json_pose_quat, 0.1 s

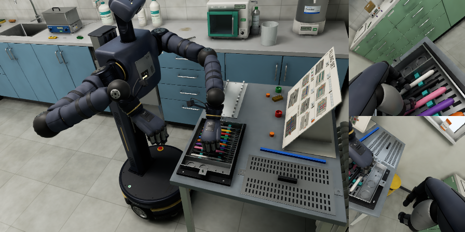R 459 -401 1083, 1 0 -100, 100 0 1, 5, tips 15 33 124, 16 61 125, 6 44 74, -10 40 66, -21 39 59. L 559 -231 916, 4 -2 -100, -17 98 -2, 8, tips 15 -29 124, 15 -62 126, 6 -43 74, -10 -40 66, -21 -39 59. Base. Camera 913 -904 1707, -47 63 -61, 85 51 -13
{"right": {"position": [0.459, -0.401, 1.083], "rotation": [0.002, 0.707, 0.708, 0.003], "gripper": 0.005, "thumb": [0.015, 0.033, 0.124], "index": [0.016, 0.061, 0.125], "middle": [0.006, 0.044, 0.074], "ring": [-0.010, 0.040, 0.066], "little": [-0.021, 0.039, 0.059]}, "left": {"position": [0.559, -0.231, 0.916], "rotation": [0.020, -0.088, 0.996, -0.010], "gripper": 0.008, "thumb": [0.015, -0.029, 0.124], "index": [0.015, -0.062, 0.126], "middle": [0.006, -0.043, 0.074], "ring": [-0.010, -0.040, 0.066], "little": [-0.021, -0.039, 0.059]}, "base": [0.000, 0.000, 0.000]}

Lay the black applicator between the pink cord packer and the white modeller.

{"right": {"position": [0.460, -0.401, 1.083], "thumb": [0.015, 0.032, 0.124], "middle": [0.006, 0.044, 0.073], "ring": [-0.010, 0.041, 0.065], "little": [-0.021, 0.039, 0.060]}, "left": {"position": [0.560, -0.231, 0.923], "gripper": 0.010, "thumb": [0.015, -0.027, 0.125], "middle": [0.006, -0.044, 0.074], "ring": [-0.010, -0.041, 0.066]}}
